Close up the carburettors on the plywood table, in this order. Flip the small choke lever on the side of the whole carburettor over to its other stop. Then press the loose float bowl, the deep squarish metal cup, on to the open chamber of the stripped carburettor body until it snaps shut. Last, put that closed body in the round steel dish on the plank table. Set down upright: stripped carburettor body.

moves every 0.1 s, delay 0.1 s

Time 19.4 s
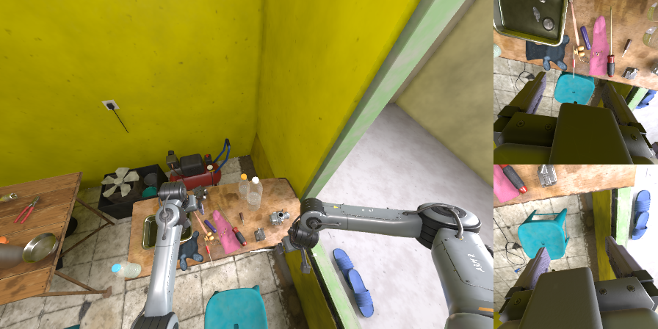C556 R550702286500600500597500525094e618607280 L444690316500600500597500525094e450646226

hold
B501499505
B503495517
B507491532
B510487546
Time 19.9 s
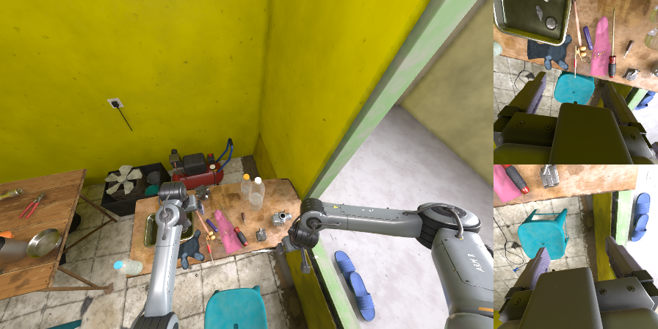C556 R550702285500600500597500525094e618607280 L444691315500600500597500525094e450646226

B512484558
B513482565
B514481568
B514481567
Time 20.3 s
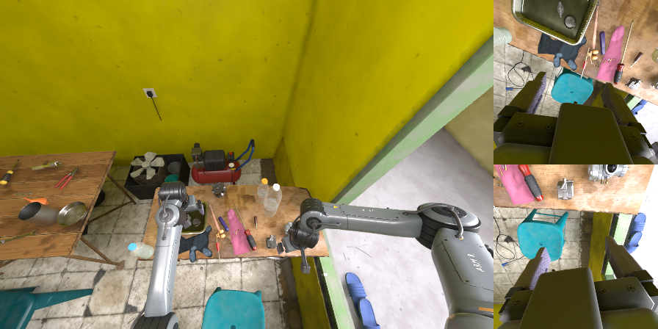C556 R550702286500600500597500525094e618607280 L444691316500600500597500525094e450646226

B513483561
B511486551
B509490539
B505494524
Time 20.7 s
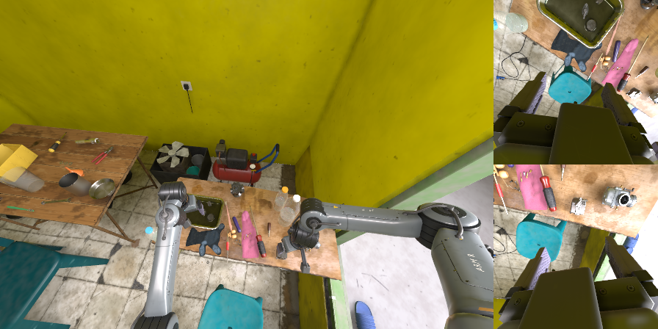C556 R550702286500600500597500525094e618607279 L444690316500600500597500525094e450646226

B502498509
hold
hold
hold
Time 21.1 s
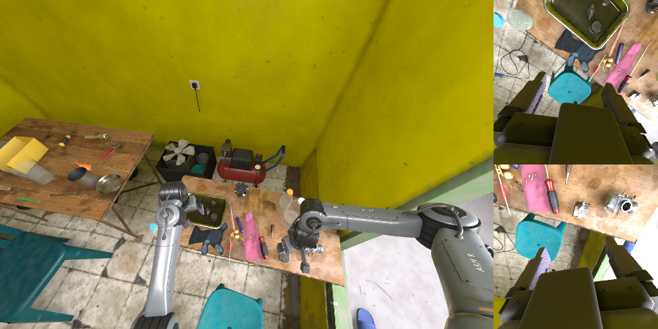C556 R550702286500600500597500525094e618607280 L444691316500600500597500525094e450646226

hold
R500501500 L500501500
R500505500e500505500 L500505500e500505500
R500513500e500514500 L500513500e500514500
R500521499e500520500 L500521499e500520500
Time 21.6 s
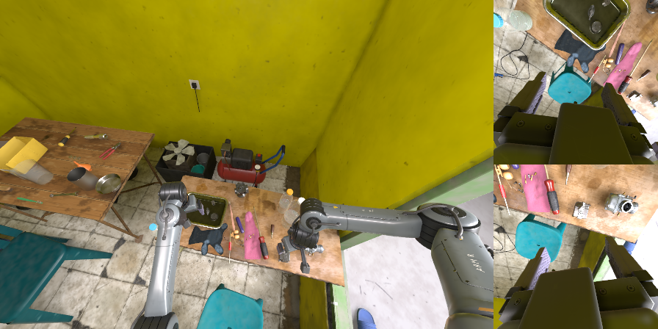C556 R550702286500600500597500525094e618607279 L444691316500600500597500525094e450646226

R500525500e499522499 L500525500e500521499
R500524501e499522499 L500524500e500520500
R500521500e500520500 L500520500e500520500
R500519500e500519500 L500519500e500520500
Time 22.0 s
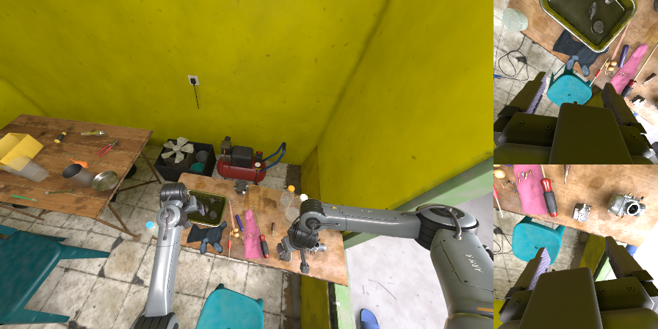C556 R550704286500600500597500525094e618608279 L444692316500600500597500525094e450646226

R500517500e500519500 L500517500e500520500
R500511500e501516501 L500512500e500518501
hold
hold
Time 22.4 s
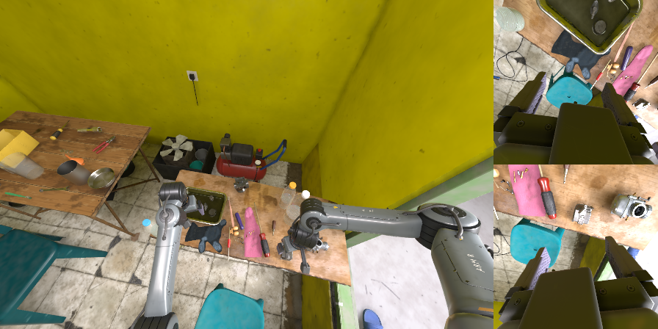C556 R550701286500600500597500525094e619607280 L444690316500600500597500525094e450646226

hold
L500501500
hold
R504503501499499501500
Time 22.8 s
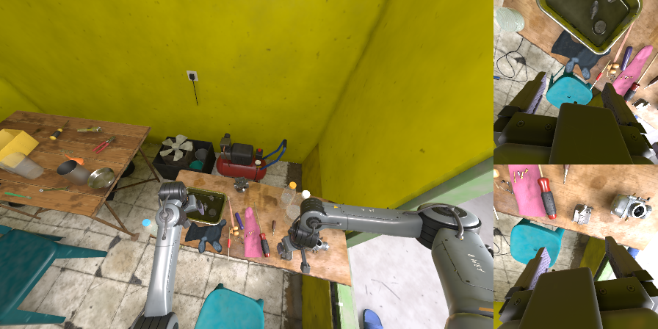C556 R550702286500600500597500525094e618607279 L444690316500600500597500525094e450646226

R515510505498495504500
R527517509496492507500
R536521512494490510500
R540523514494488511500
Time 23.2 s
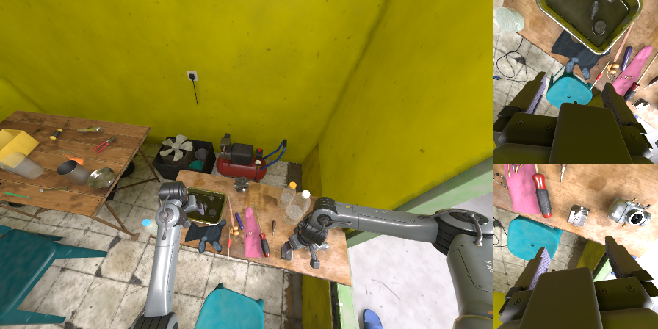C556 R560708289491599493593511535094e628604273 L444690316500600500597500525094e450646226

R541524515494487512500 L500500500
R541525514494487512500
R541524514494487511500
R541524513494487511500e492505506
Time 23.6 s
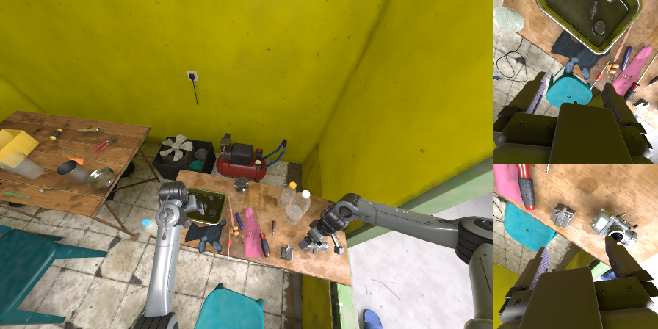C556 R581721296474594478579533552094e632602269 L444690316500600500597500525094e450646226

R540524513494487511500e483510512
R538522513494489510500e475515516
R531518510495491508500
R522512508497493506500
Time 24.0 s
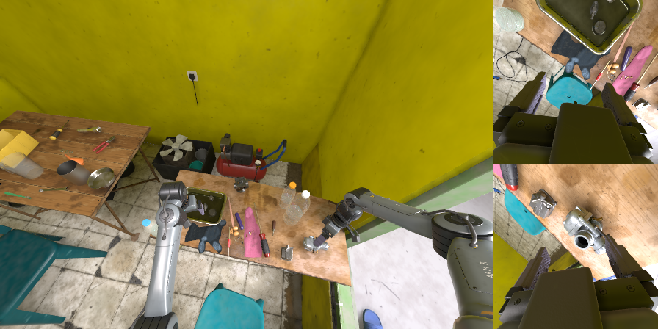C556 R595729300466588467565547560094e622609275 L444691316500600500597500525094e450646226

R511505504
hold
hold
R500501500
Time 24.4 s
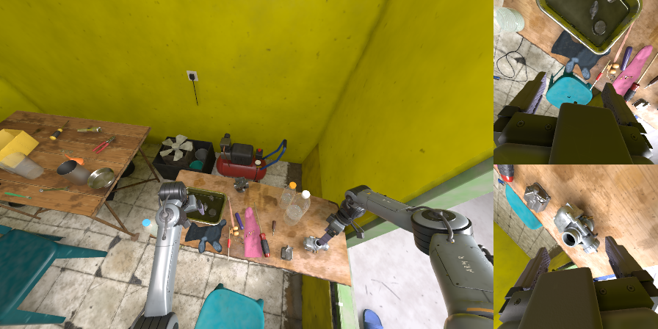C556 R598730301465587465562549561094e619610277 L444690316500600500597500525094e450646226

hold
hold
R498510497
R495520495500499500500
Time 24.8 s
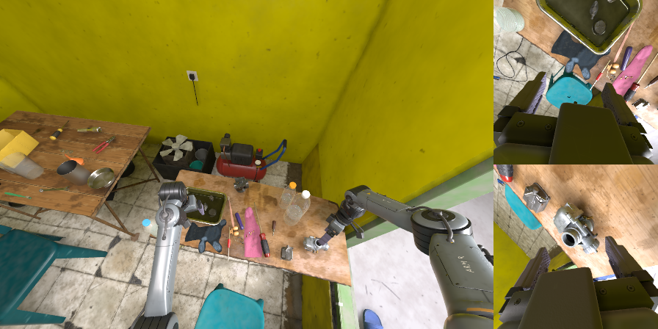C556 R597733301465587465562549561094e617612277 L444690316500600500597500525094e450646226

R493522493
R494519494
R496516495
R495513495
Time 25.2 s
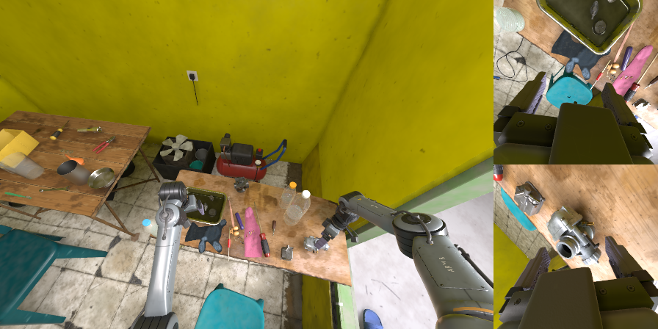C556 R595740298465587465561550561094e610619277 L444690316500600500597500525094e450646226

R496508497
hold
hold
hold
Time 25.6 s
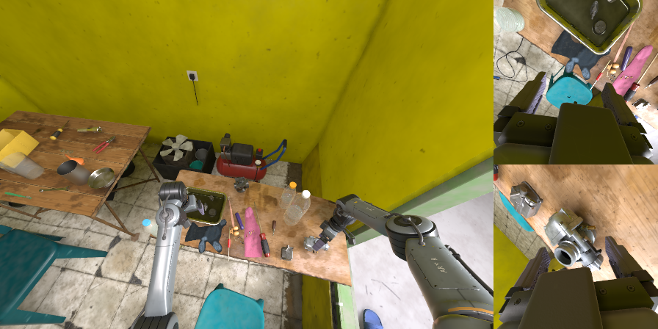C556 R594742298465587465561549562094e609620277 L444690316500600500597500525094e450646226

R500500500500500500460
R500500500500500500460
R500500500500500500460
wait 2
R500500500500500500466
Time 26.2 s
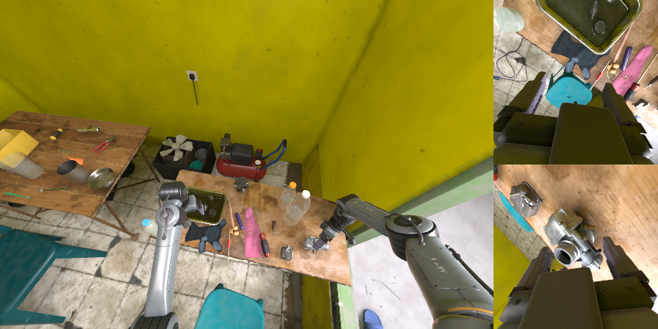C556 R594742298465587465561549562074e609620277 L444690316500600500597500525094e450646226

hold
hold
hold
hold
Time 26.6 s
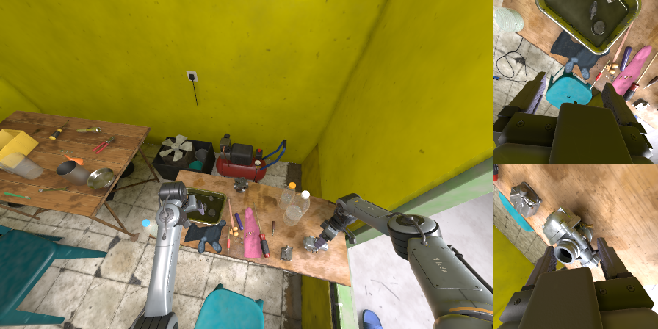C556 R595741299466587465562549562069e610619277 L444691316500600500597500525094e450646226

hold
hold
hold
R500504499500500500521
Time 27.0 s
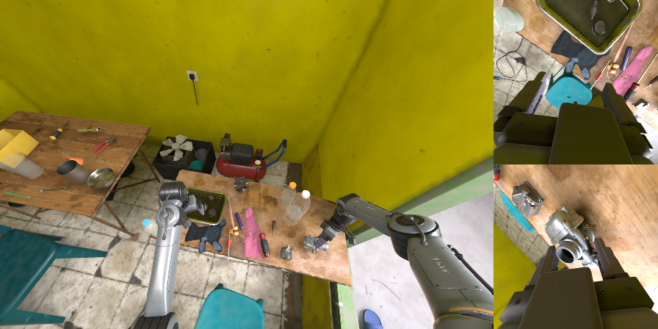C556 R594741298465587465561550561063e609619277 L444691316500600500597500525094e450646226

hold
R500504499501500499500
hold
hold
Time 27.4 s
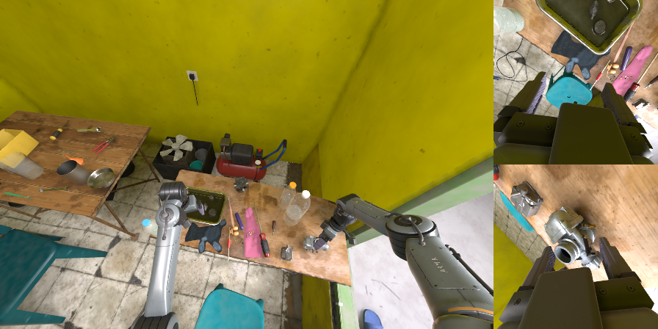C556 R594742298465587465561549562084e609620277 L444690316500600500597500525094e450646226

hold
hold
hold
R505487505500500500492
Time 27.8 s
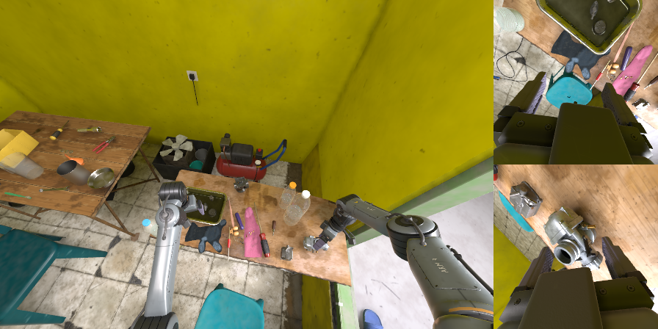C556 R594742298465587465562549562084e609620277 L444690316500600500597500525094e450646226

R508475509500501500500
R502475508501505497500
R490483501501510494500
R480490495502514493500
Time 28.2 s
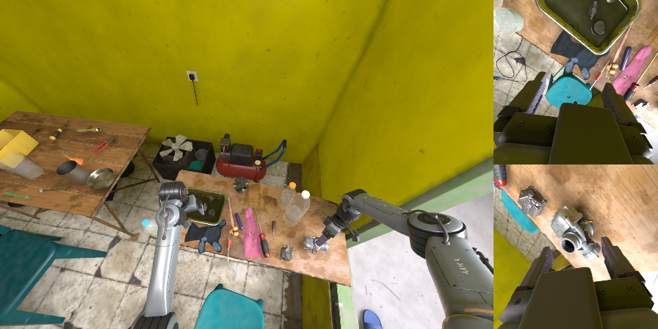C556 R593732300468590470571544555076e621612275 L444690316500600500597500525094e450646226

R476494493503516492500
R476495493503516491500
R475496492503516492500
R475497492503517492500
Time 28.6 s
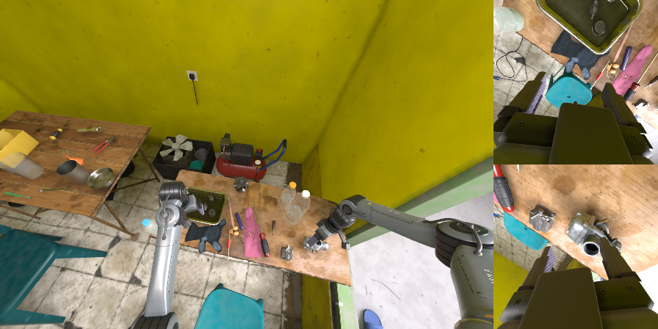C556 R583730297473594481586533540076e629609268 L444690316500600500597500525094e450646226

R476498492503517491500
R476500492503516491500e498503500
R476503492503516492500
R474508491503516492500
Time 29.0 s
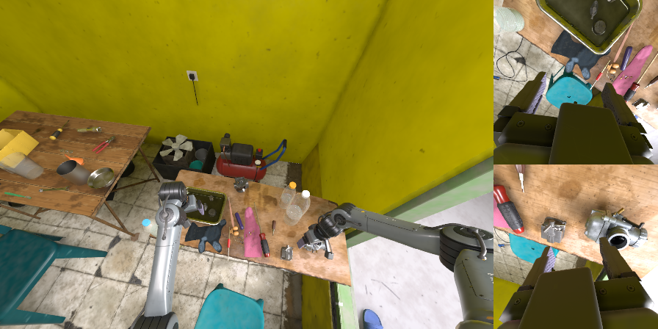C556 R573730293483598491597519517076e628611267 L444690316500600500597500525094e450646226

R472512489502516491500
R471516489502516491500
R472519490503516491500
R477518491503514492500
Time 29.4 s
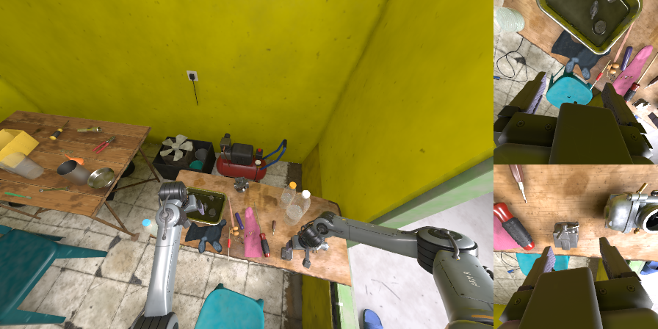C556 R560737289495600498600505493076e619621268 L444690316500600500597500525094e450646226

R483514493502510495500
R491507496501505497500
R498502499
hold
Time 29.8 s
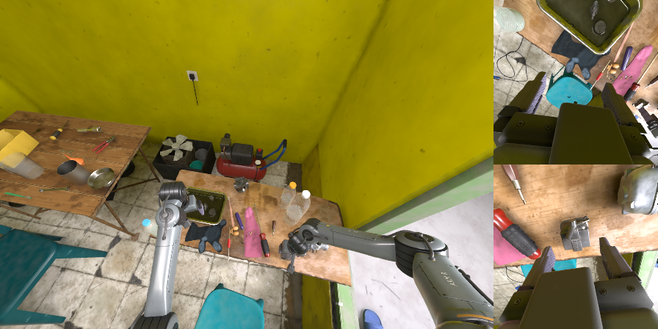C556 R555741287500600500599500483076e613626268 L444690316500600500597500525094e450646226

hold
R500508500
R500517501
R499519500
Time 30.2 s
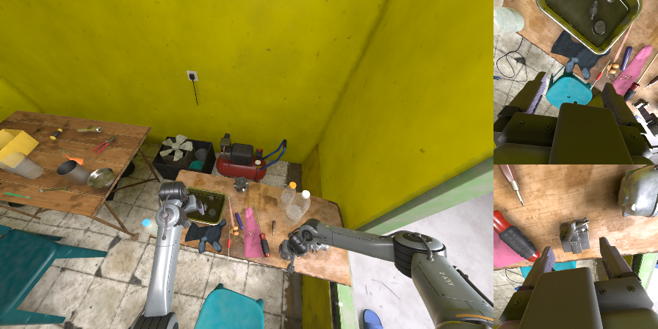C556 R555745287500600500599500484076e611628267 L444690316500600500597500525094e450646226

R500517500
R500515500e491505501
R500513500
R500508500
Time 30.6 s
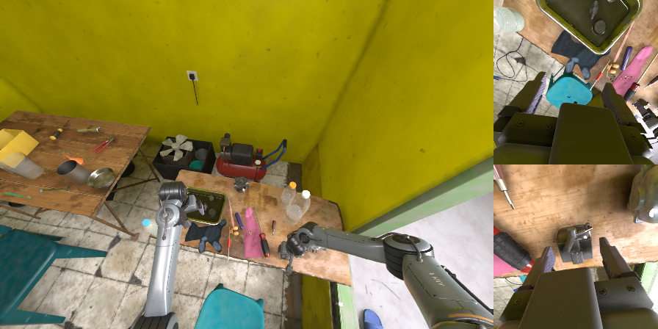C556 R555751287500600500599500484076e607630267 L444690316500600500597500525094e450646226

hold
hold
hold
R500500500500500500463
R500500500
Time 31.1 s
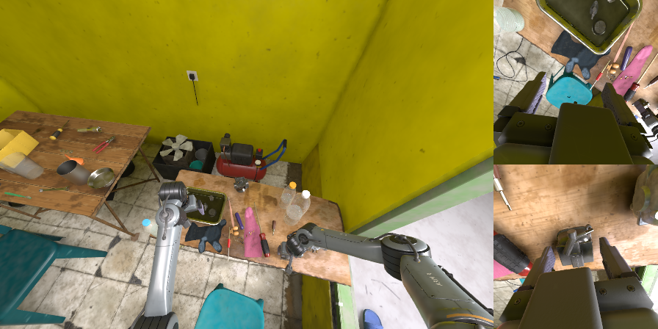C556 R555752287500600500599500484076e607630267 L444690316500600500597500525094e450646226

hold
hold
hold
hold
hold
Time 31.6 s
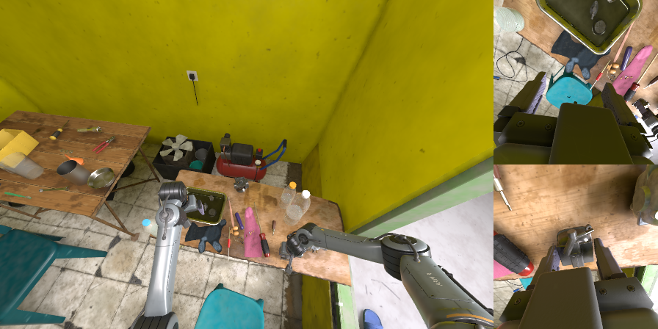C556 R555752287500600500599500484053e607630267 L444690316500600500597500525094e450646226

hold
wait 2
R500487500
R500473500
R500463504
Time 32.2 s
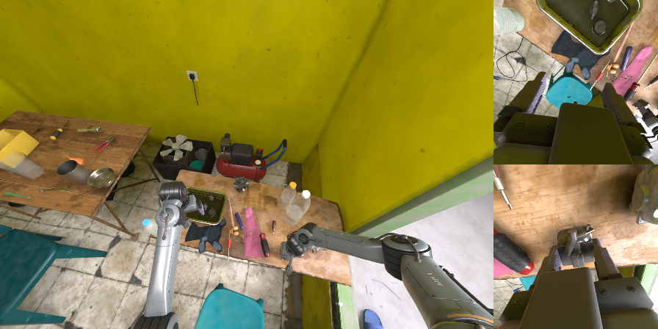C556 R555748287500600500599500484053e611628267 L444690316500600500597500525094e450646226

R498458505e515482508
R497463505
R498473505
R499486502
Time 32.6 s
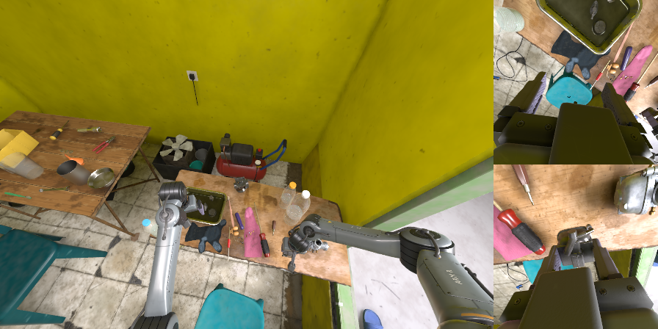C556 R555731289500600500599500484053e616622270 L444690316500600500597500525094e450646226

hold
hold
hold
hold
B503503507
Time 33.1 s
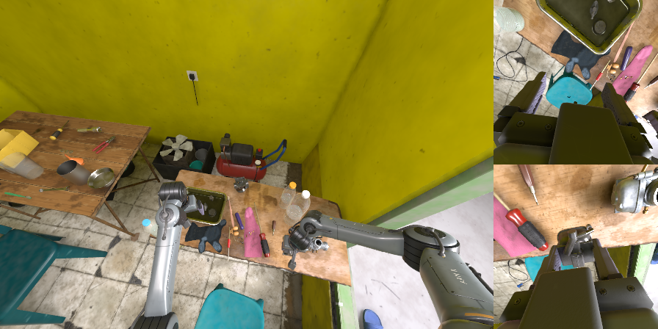C556 R555730289500600500599500484053e616621270 L444690316500600500597500525094e450646226

B508508520
B514513534
R496499502 B519518546
B523523556
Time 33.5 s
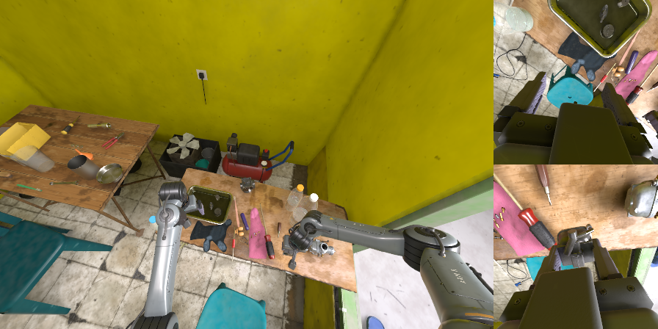C556 R555730289500600500599500484053e613621273 L444691316500600500597500525094e447646225

B526526564
B528528570
B529529572
B529529572
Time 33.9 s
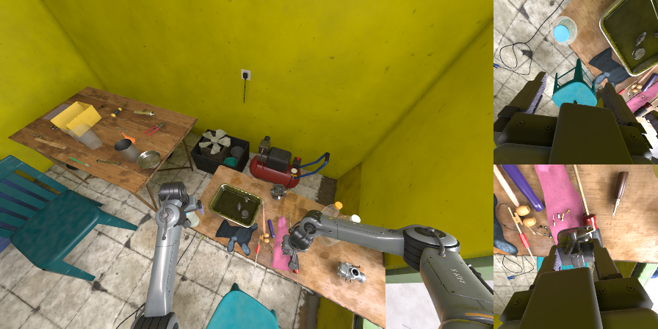C556 R555730289500600500599500484053e612621274 L444690316500600500597500525094e447646225

B527527569
B524525563
B521521554
B518517544
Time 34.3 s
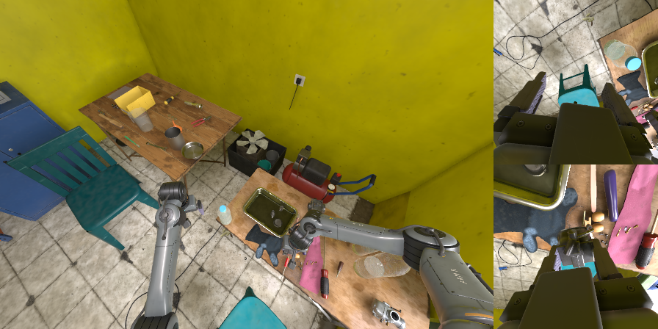C556 R554730289500600500599500484053e613621273 L444690316500600500597500525094e448646225

B513512532
B507507518
hold
hold
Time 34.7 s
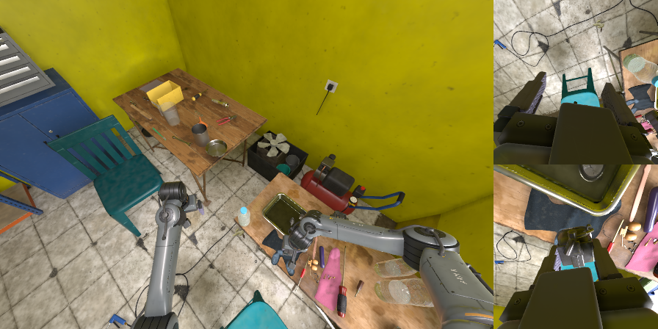C556 R554730289500600500599500484053e616621270 L444690316500600500597500525094e450646226

hold
hold
hold
hold
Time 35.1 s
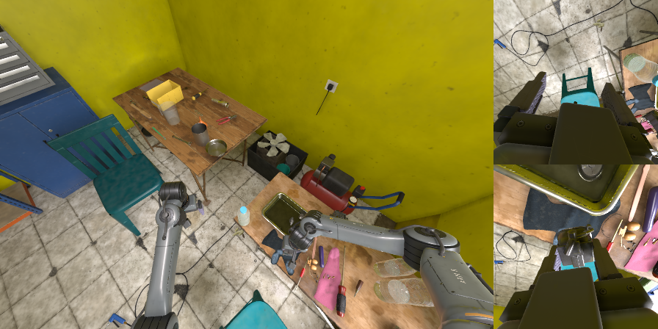C556 R554730289500600500599500484053e616621270 L444690316500600500597500525094e450646226

hold
R513498507500501500500
R527497515500502500500
R539496522500503500500
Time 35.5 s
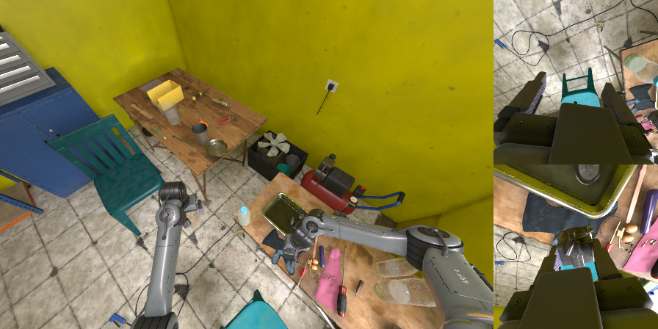C556 R562729294500600500598500482053e619619269 L444690316500600500597500525094e450646226

R544495524500503500500
R546495525500503500500
R546495525500504500500
R546495526500504500500e513484499
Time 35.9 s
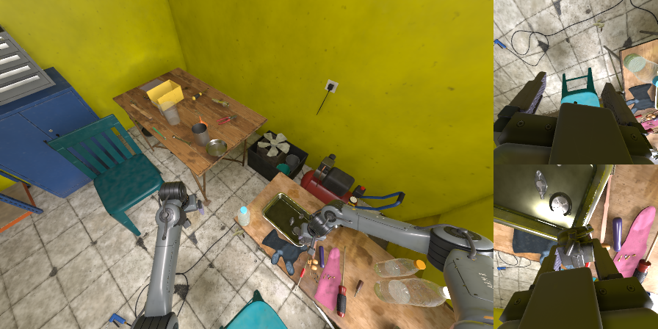C556 R580727303500600499597500477053e627612267 L444690316500600500597500525094e450646226

R545495526501503500500e510485501
R546495526501503500500
R546495525500504500500
R546495525500504500500
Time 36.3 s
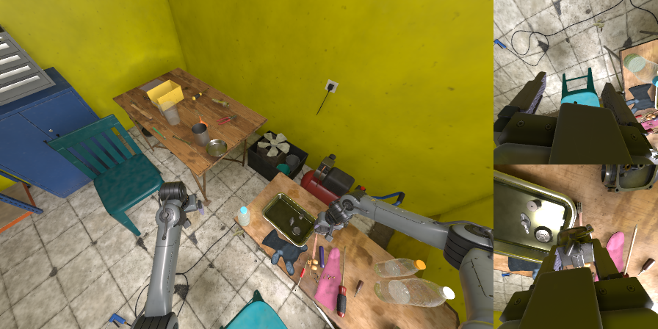C556 R601725315500600500596500472053e631607267 L444691316500600500597500525094e450646226

R546495526500503499500
R546495525500503499500
R543495525500503500500
R537496520500503500500
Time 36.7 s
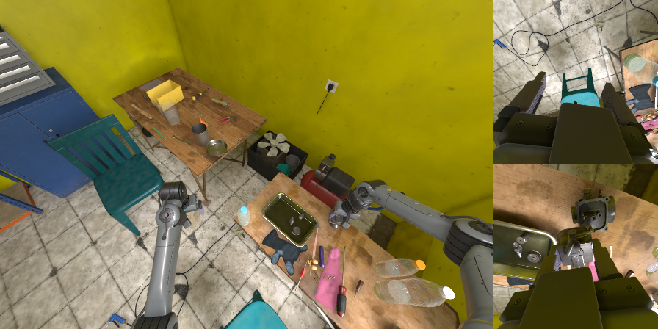C556 R621723326500600500594500467053e629606270 L444691316500600500597500525094e450646226

R527497515
R514498508501501499500
hold
hold
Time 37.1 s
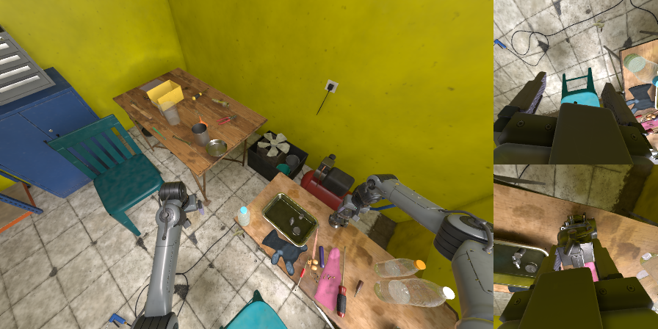C556 R628722330500600500594500465053e628606272 L444691316500600500597500525094e450646226

hold
R499511496500501500500
R498521492
R497522493500501501500
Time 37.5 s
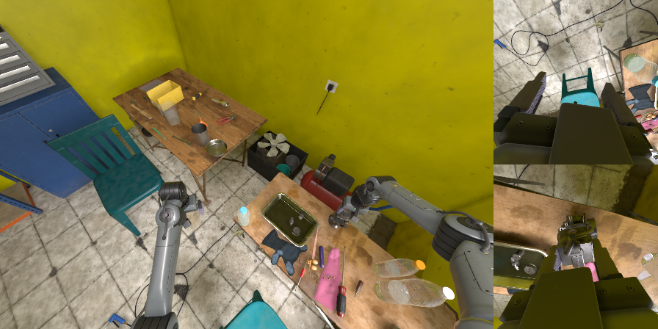C556 R628727328500600500593500464053e626609272 L444691316500600500597500525094e450646226

R499517497500501500500
R500512500
R500509499
R500508499
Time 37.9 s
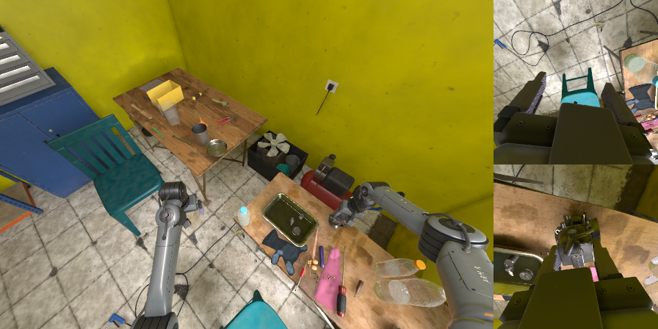C556 R628732328500600500593500463053e622613272 L444691316500600500597500525094e450646226

R500509498
R499513497500500500500
R499515496
hold
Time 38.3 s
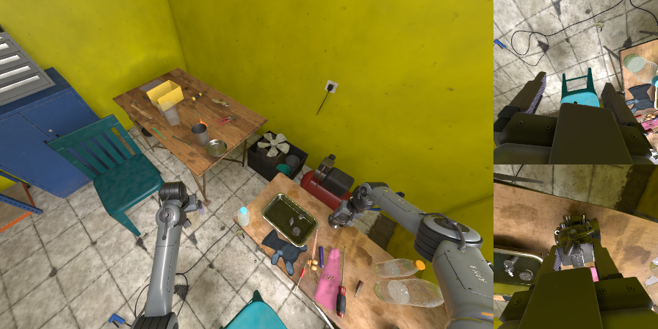C556 R627733328499600500593501463054e620614273 L444691316500600500597500525094e450646226

hold
hold
R500506496
R500499497e504495500
